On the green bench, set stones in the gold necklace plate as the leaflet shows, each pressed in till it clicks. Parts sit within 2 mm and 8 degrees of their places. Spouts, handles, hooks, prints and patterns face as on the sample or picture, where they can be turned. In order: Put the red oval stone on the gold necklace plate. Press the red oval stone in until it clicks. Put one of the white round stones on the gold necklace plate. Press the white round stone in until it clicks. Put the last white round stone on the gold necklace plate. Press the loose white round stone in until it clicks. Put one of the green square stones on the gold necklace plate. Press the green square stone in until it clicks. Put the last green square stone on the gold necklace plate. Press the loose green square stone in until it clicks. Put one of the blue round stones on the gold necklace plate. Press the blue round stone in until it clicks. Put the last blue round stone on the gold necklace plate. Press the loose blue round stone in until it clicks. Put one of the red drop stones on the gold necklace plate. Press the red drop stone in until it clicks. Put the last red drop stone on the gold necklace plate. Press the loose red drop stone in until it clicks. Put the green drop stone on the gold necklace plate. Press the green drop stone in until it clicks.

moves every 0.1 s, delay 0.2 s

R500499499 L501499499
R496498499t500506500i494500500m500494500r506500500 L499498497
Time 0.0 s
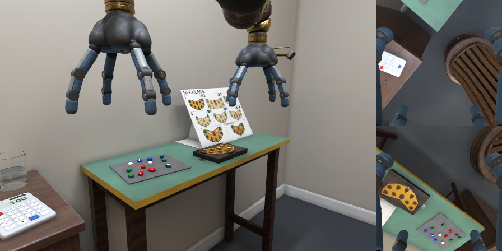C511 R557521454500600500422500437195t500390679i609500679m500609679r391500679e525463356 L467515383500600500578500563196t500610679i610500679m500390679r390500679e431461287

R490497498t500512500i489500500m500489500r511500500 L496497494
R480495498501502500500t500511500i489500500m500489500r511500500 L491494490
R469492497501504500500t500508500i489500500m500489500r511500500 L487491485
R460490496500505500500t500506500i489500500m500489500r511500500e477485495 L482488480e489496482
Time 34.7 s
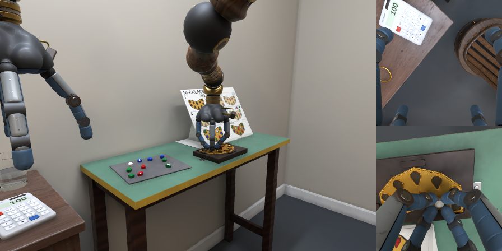C511 R527573494500600500401500512017t500481678i519500678m500518678r482499679e514475394 L432527345500600500578500563196t500610679i610500679m500390679r390500679e408476246

hold
hold
R501499500m500501500
hold
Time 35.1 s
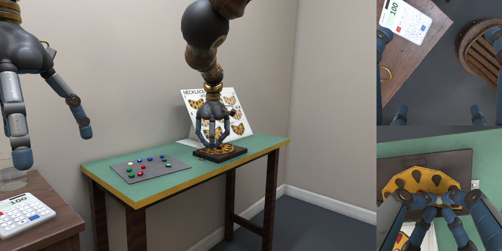C511 R526570494500600500401500512019t500480678i519500678m500519678r480499679e513473394 L432527345500600500578500563196t500610679i610500679m500390679r390500679e408476246

hold
R501498499t500504500i496500500m500496500r504501500
R501496499
R501496500t500504500i496500500r505500500
R501497500t500504500i495500500m500496500r505500500
Rt500504500m500496500r505500500
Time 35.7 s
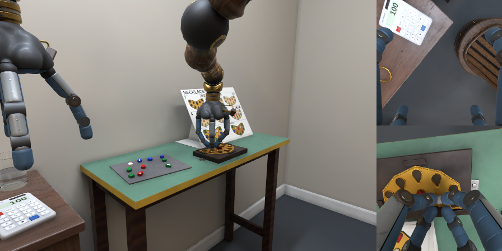C511 R526570494500600500401500512014t500483679i517500679m500517678r482500679e512473394 L432527345500600500578500563196t500610679i610500679m500390679r390500679e408476246

R501500499t500504500i495500500m500496500r505500500
R501501499t500505500i495500500m500496500r506500500
R501502500t500505500i494500500m500495500r506500500
R501503500t500506500i493500499m500494500r506500499
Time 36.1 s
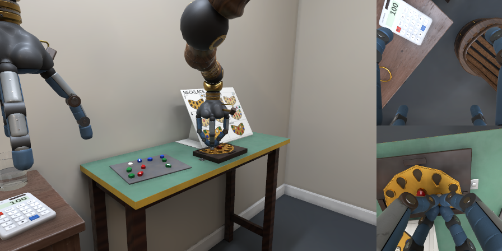C511 R526569494500600500401500512007t500487679i513500679m500514679r487500679e512473394 L432527345500600500578500563196t500610679i610500679m500390679r390500679e408476246

R501504499t500506499m500493499
R501507499t500507496i491500495m500492496r510500495
R501510499t500509495i487500493m500488493r514499493
R501514499m500489493
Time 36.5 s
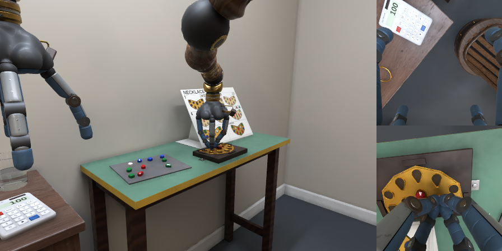C511 R526570494500600500401500512004t500489681i512500681m500512681r488500682e513473394 L432527345500600500578500563196t500610679i610500679m500390679r390500679e408476246

R501517499
R501518499
hold
hold
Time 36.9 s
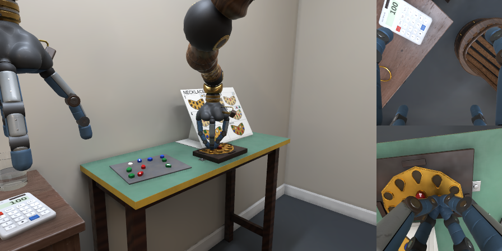C511 R527571494500600501401500512002t500490680i511501681m500512680r489501681e514474395 L432527345500600500578500563196t500610679i610500679m500390679r390500679e408476246

R501510499t500504498i494500497m500494497r507499497
R501502499t500499500i499500500m500499500r500500501
R501495499i501500500m500501500r499500500e495496500
R500490498t500499500i501500500m500501500r498500500
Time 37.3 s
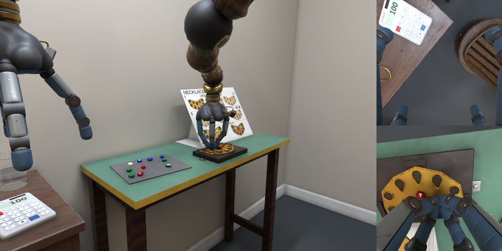C511 R527571494500600501401500512003t500490680i511501681m500512681r489501681e514474395 L432527345500600500578500563196t500610679i610500679m500390679r390500679e408476247

R494487496t500499499i502500499m500502499r497500498
R487488493t500494498i505500498m500506498r494500497
R474492490t500491498i509500498m500509498r491499498
R461496486i507499499m500506499r493499499
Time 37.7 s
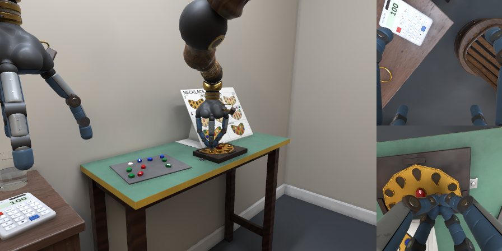C511 R526569494500600500401500512007t500488681i513501681m500514681r487501682e511473393 L431527346500600500577500563196t500610679i610500679m500390679r390500679e407477246

R452499484t500496500e485493487
R449500482e484491487
R448500482e486492488
R449501482e489493490
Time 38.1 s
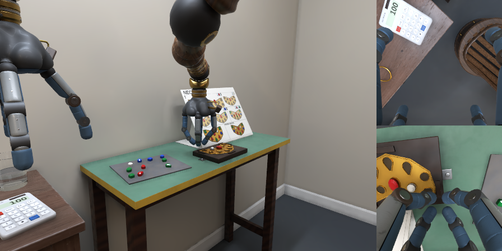C511 R510566488500600501401500512022t500479679i520500679m500521679r479500679e506471386 L432527345500600500577500563196t500610679i610500679m500390679r390500679e408476246

R449501482e490493492
R449501482e491492495
R450501482e492492497
R450501482e492491500
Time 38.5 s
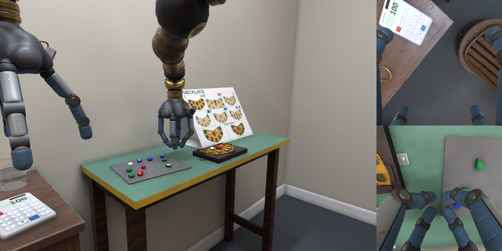C511 R486567480500600500401500512023t500479679i521500679m500521679r479500679e500468380 L432527345500600500578500563196t500610679i610500679m500390679r390500679e408476246

R449501482
R449500483
R455501484
R461501486
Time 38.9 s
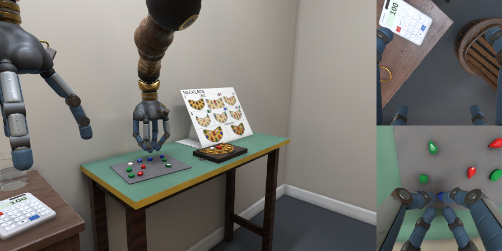C511 R463568472500600500401500512023t500479679i521500679m500521679r479500679e496464378 L432527345500600500578500563196t500610679i610500679m500390679r390500679e408476246

R472500490
R483499493
R493499497
R499499499
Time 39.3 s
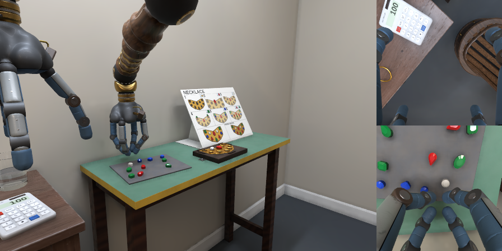C511 R446568466501600500401501512023t500479679i521500679m500521679r479500679e495461381 L432527345500600500578500563196t500610679i610500679m500390679r390500679e408476246

hold
hold
hold
hold
hold
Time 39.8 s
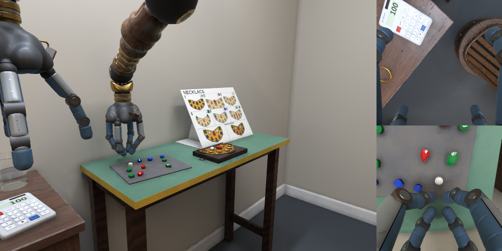C511 R443568465500600500401500512023t500479679i521500679m500521679r479500679e495461381 L432527345500600500578500563196t500610679i610500679m500390679r390500679e408476246

hold
R503499499
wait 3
R505501495e499499500
R509505490e498502492
R511509487e500508488
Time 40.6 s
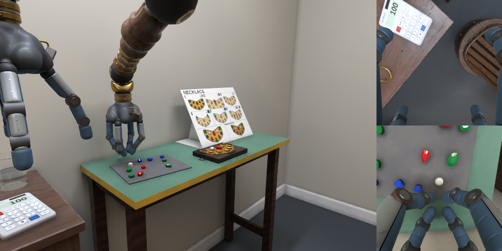C511 R444568465500600500401500512023t500479679i521500679m500521679r479500679e495461381 L432527345500600500578500563196t500610679i610500679m500390679r390500679e408476246

R512513486
R509515490
R505514495
R502510499
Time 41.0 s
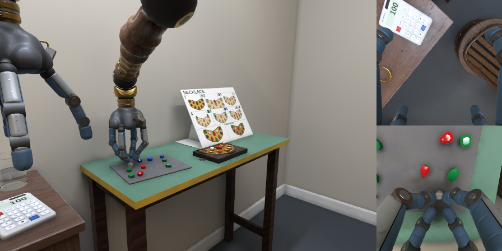C511 R448573460500600500401500512023t500479679i521500679m500521679r479500679e494464374 L432527345500600500578500563196t500610679i610500679m500390679r390500679e408477246

R501506500
hold
R502501499
hold
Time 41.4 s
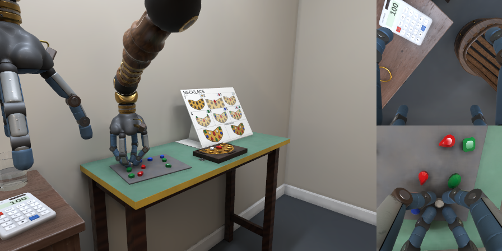C511 R448577459500600500401500512023t500479679i521500679m500521679r479500679e496466375 L432527345500600500578500563196t500610679i610500679m500390679r390500679e407476246

hold
Rt500505500i496500500m500495500r505500500
Rt500503499i495500498m500496498r505500498
Rt500505498i493500497m500493497r507500497
Rt500504498i493500497m500494497r506500497
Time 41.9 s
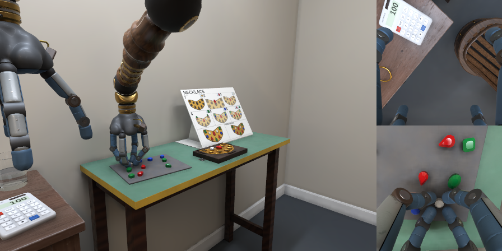C511 R448577459500600500401500512021t500480679i520500679m500520679r480500679e496466375 L432527345500600500578500563196t500610679i610500679m500390679r390500679e408476246

hold
hold
hold
R502495500
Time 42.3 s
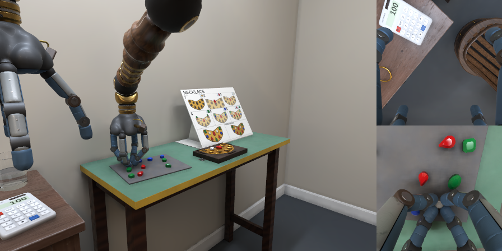C511 R448578459500600500401500512013t500483678i516500678m500516677r484500678e496466375 L432527345500600500578500563196t500610679i610500679m500390679r390500679e408477246

R503490500
R507483503
R512478506
R522477511500499500500e495494500
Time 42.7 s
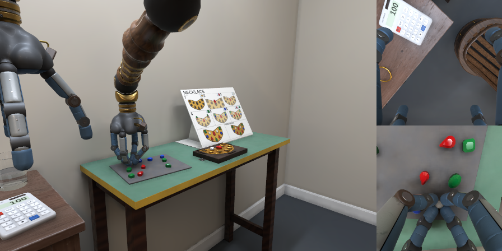C511 R449576460500600500401500512013t500484678i516500678m500516677r484500678e496466374 L432527345500600500578500563196t500610679i610500679m500390679r390500679e408477246

R531481517500498500500
R540487523500497500500
R547493527499497499500
R549495529499497499500e510502522
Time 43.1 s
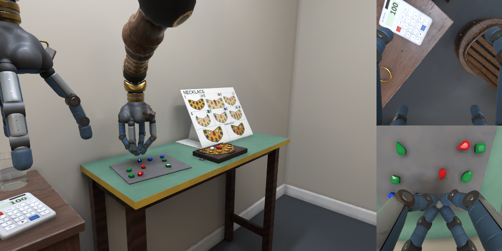C511 R457567465499600501401499510013t500484678i516500678m500516677r484500678e494465371 L432527345500600500578500563196t500610679i610500679m500390679r390500679e408476246

R549497528500496500500e510501522
R549498528500496500500e513503523
R550498528500496500500e515504526
R550498528500496500500e516503527
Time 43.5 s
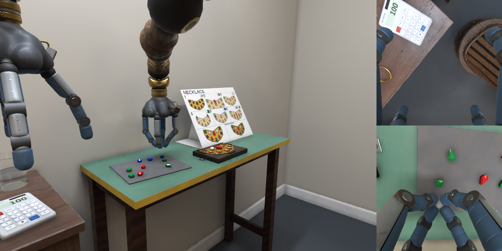C511 R477565477500600500400500505013t500484678i516500678m500516677r484500678e498467378 L432527345500600500578500563196t500610679i610500679m500390679r390500679e408477246

R549498528501496500500e518502528
R549498529501496499500e520501529
R550498528500497499500e521500531
R549498528500497500500e522499532
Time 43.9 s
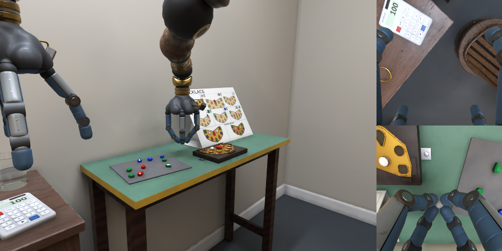C511 R496564488500600500400500499013t500484678i516500678m500516677r484500678e504468389 L432527345500600500578500563196t500610679i610500679m500390679r390500679e408476246

R548497528501497500500e523498532
R545497526501497500500e523497530
R540498522e522497527
R529498516501499500500
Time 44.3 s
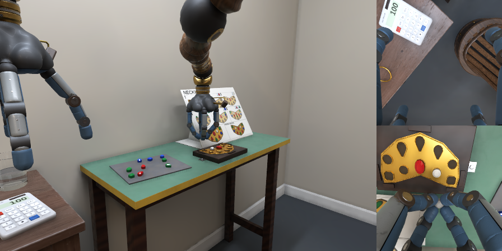C511 R519563503500600500400500493013t500484678i516500678m500516677r484500678e513468402 L432527345500600500578500563196t500610679i610500679m500390679r390500679e408476246

R519499510
R510499504
hold
R500499499
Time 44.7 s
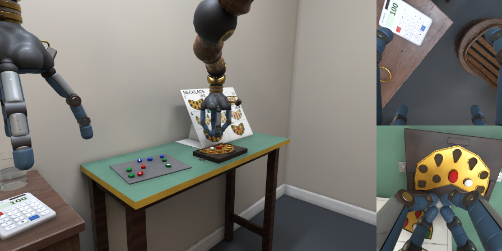C511 R532563511500600500400500491013t500484678i516500678m500516677r484500678e520467410 L432527345500600500578500563196t500610679i610500679m500390679r390500679e408476246

hold
hold
hold
hold
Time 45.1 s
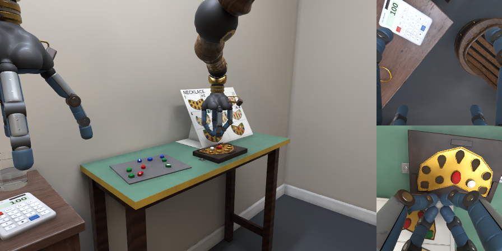C511 R533563511500600501400500491013t500484678i516500678m500516677r484500678e520467410 L432527345500600500578500563196t500610679i610500679m500390679r390500679e408476246

R500499499
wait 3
R504502497
R508504493
R512508489
R514510488
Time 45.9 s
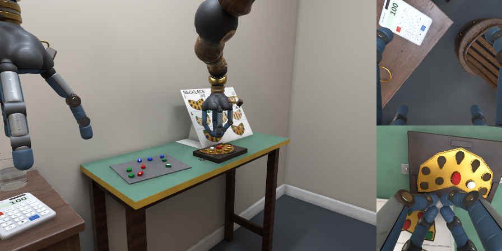C511 R534564510500600501400500491013t500484678i516500678m500516677r484500678e520467410 L432527345500600500578500563196t500610679i610500679m500390679r390500679e408476246

R511513490
R506513495
R503510498499499500500
R502507499e504497506
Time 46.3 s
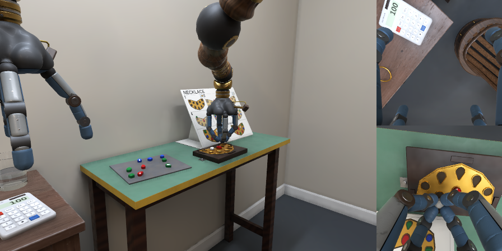C511 R538568507500600501400500491013t500484678i516500678m500516677r484500678e521472406 L432527345500600500578500563196t500610679i610500679m500390679r390500679e408476246

R501504499
R500502499
R501502499
hold
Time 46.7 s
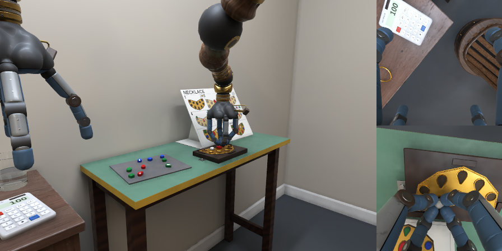C511 R539572506500600500400500490013t500484678i516500678m500516677r484500678e523472407 L432527345500600500578500563196t500610679i610500679m500390679r390500679e408476246

R501500499
hold
Ri495499498m501497499r504502498
hold
Rt500502499i496499498m500498499r503501499
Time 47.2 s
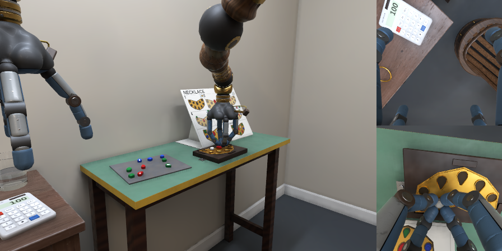C511 R539573506500600500400500491013t500484678i516500678m500516677r484500678e523472407 L432527345500600500578500563196t500610679i610500679m500390679r390500679e408476246

Rt500501499i499500499m500499499r501500499
Rt500499500i501500500m500500499r499499500
Rt500498500i502500500m500501500r499499500
Rt500498500i502500500m500502500r498500500
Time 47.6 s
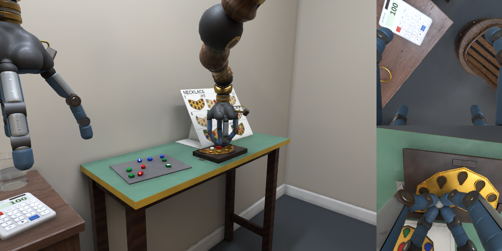C511 R539573506500600500400500491013t500483678i517500678m500516678r484500678e523472407 L432527345500600500578500563196t500610679i610500679m500390679r390500679e408476246

hold
Rt500499500i502500500r498500500
R501495499t500499501m500502501r498500501
R501491499t500498501r498500501
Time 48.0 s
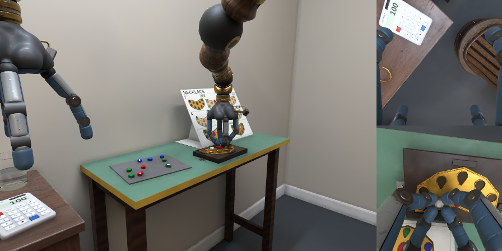C511 R539573506500600500400500491017t500481678i519500678m500518678r482500678e523472407 L432527345500600500578500563196t500610679i610500679m500390679r390500679e408476246

R500493499i501500501m500502501
hold
hold
R501499500r499500500
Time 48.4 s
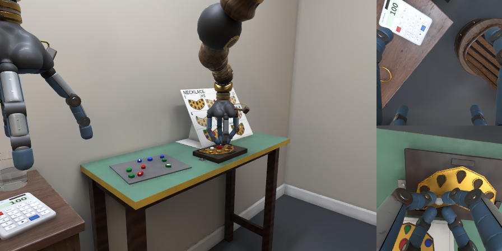C511 R539570506500600500400500491020t500480679i520500678m500520678r480500679e522472407 L432527345500600500578500563196t500610679i610500679m500390679r390500679e408476246

hold
hold
R501498499t500505500i494500500m500496500r505500500
R501496499r505500500
R500496499t500506500i494500499m500495500r505500500
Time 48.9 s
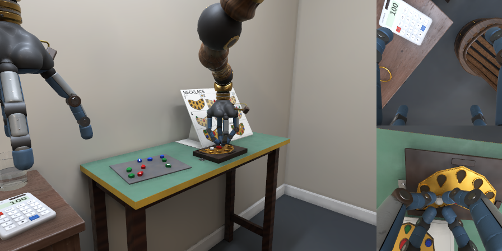C511 R539570506500600500400500491021t500479679i520500679m500520679r479500679e522472407 L432527345500600500578500563196t500610679i610500679m500390679r390500679e408476246

R501497499t500505500i493500499m500495500r505500500
Rt500505500m500495500r505500500
R501500500t500506500i495500500m500495500r505500500
Rt500506500i494500500m500494500r506500500
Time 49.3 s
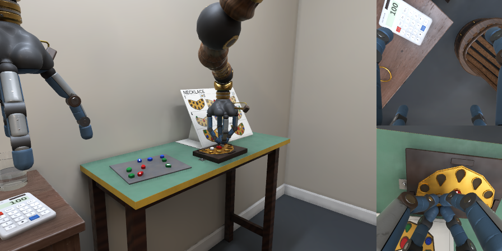C511 R539569506500600500400500490008t500487679i513500679m500515679r485500679e522471407 L432527345500600500578500563196t500610679i610500679m500390679r390500679e408476246

R501501499t500506499i494500499m500494499r506500499
R501502499t500504498i495500498m500496498r504500498
R501504499t500508496i491500495m500491495r509499495
R501507499
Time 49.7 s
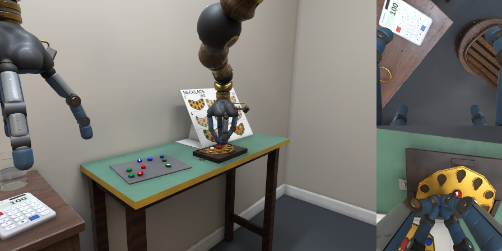C511 R539570506500600500400500491004t500489681i511501681m500513681r488501681e522471407 L432527345500600500578500563196t500610679i610500679m500390679r390500679e408476246

R500510499t500510495i488499493m500488494r512499494
R500514499
R500517499i488499494
R501517499
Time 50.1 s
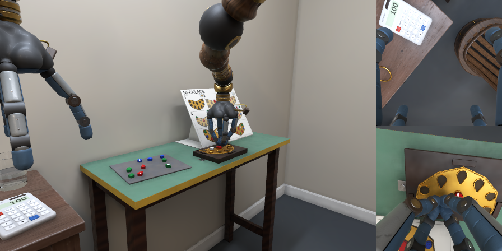C511 R539571506500600500400500491002t500490680i511501680m500512680r489501680e523472407 L432527345500600500578500563196t500610679i610500679m500390679r390500679e408476246

hold
hold
hold
R500509498500500501500t500507497i491499496m500491496r508499496
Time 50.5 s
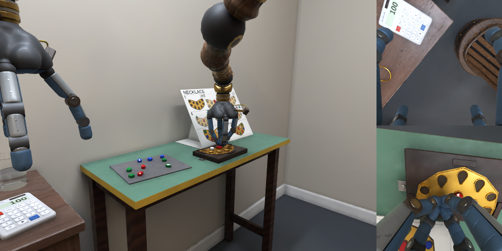C511 R539572506501600500400501491002t500491680i511501680m500512680r489501680e524472408 L432527345500600500578500563196t500610679i610500679m500390679r390500679e408476246

R500502498t500502499i497500499m500497499r503500499
R500495499t500500499i501500500m500501500r499500500e495497499
R500490498t500499499e493495499
R495487495500503500500t500497499i503500499m500503499r497500499
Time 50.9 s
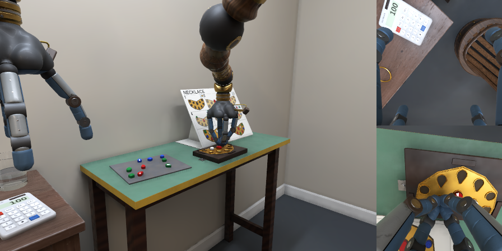C511 R539571506500600500400500491004t500489681i511501681m500513681r488501681e523472407 L432527346500600500578500563196t500610679i610500679m500390679r390500679e407477246

R488488492500506500500t500492498i507500498m500507498r493500498
R474492486500513500500t500491499i509499499m500508499r492499499
R462496481500521500500i507499499m500506499e478494483
R454499478500528500500t500497500e475491481
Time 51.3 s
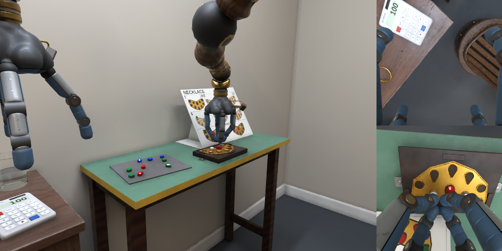C511 R534567504500600500400500497014t500484679i515501679m500517679r484501679e519471405 L432527345500600500577500563196t500610679i610500679m500390679r390500679e407477246

R452501477500533500500r499500500e476490481
R450502476500535500500e477489481
R451502476500536500500e478488483
R451501476500536501500
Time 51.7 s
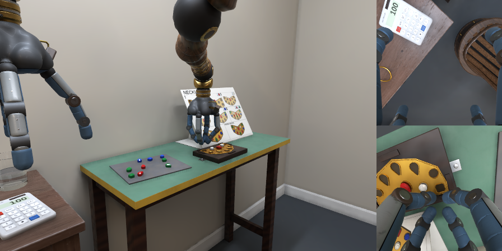C511 R514567494500600501409500541023t500479679i521500679m500521679r479500679e508468395 L432527345500600500578500563196t500610679i610500679m500390679r390500679e407476246

R452501477500535501500
R456502479499530500500m500499500
R462501482499524500500e490490494
R473501487500516501500e493492496
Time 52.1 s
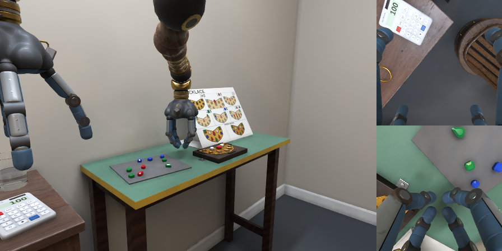C511 R492568484500600501442499582023t500479679i521500679m500521679r479500679e499464385 L432527345500600500578500563196t500610679i610500679m500390679r390500679e407476246

R484500492500509501500
R494500495
hold
R501500500500500500500
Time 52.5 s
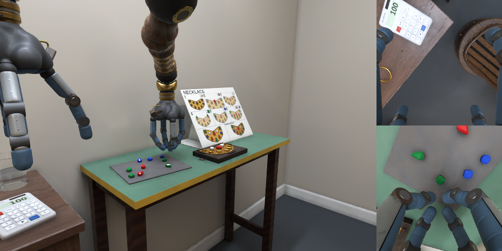C511 R481568479500600500461500592022t500479679i521500679m500520679r479500679e495460382 L432527345500600500578500563196t500610679i610500679m500390679r390500679e408476246

hold
hold
R502499499
hold
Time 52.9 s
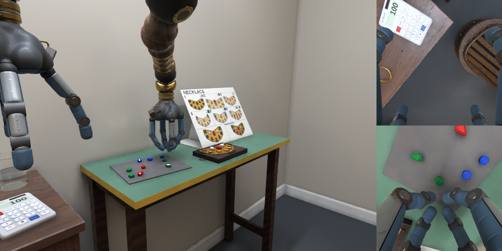C511 R481568479500600500461500592022t500479679i521500679m500520679r479500679e495460382 L432527345500600500578500563196t500610679i610500679m500390679r390500679e408476246

R500501497
R498503492
R496507486
R494512483500501501500
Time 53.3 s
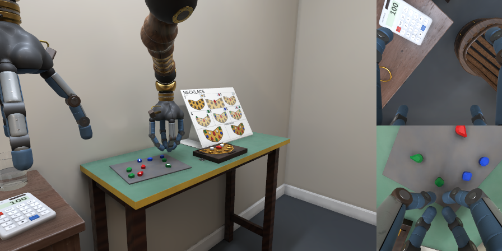C511 R481569478500600500461500592022t500479679i521500679m500520679r479500679e495461381 L432527345500600500578500563196t500610679i610500679m500390679r390500679e408476246

R495514485
R499515491
R501513497
R501509500
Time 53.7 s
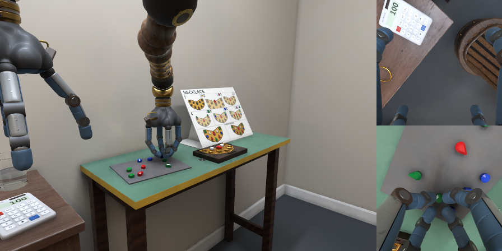C511 R478574471500600500462500592022t500479679i521500679m500520679r479500679e495463376 L432527345500600500578500563196t500610679i610500679m500390679r390500679e408476246

R501504500500500500500
hold
R501501499
hold
